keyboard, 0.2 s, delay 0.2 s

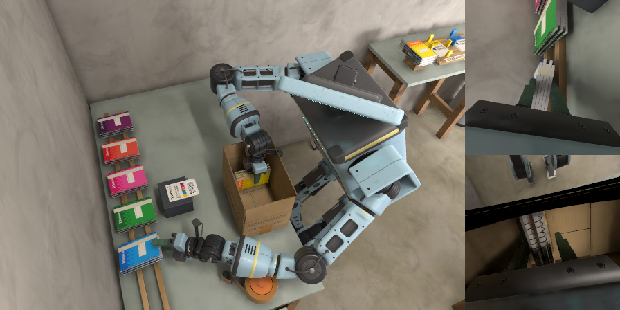R 119 1138 775, 1 100 1, 31 0 -95, 49. L -222 1144 482, -93 33 18, 32 94 -7, 29. Base. Camera 1211, 2 79 61, 100 -3 0

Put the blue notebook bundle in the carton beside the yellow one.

R> a1 r18 L> r16 x10
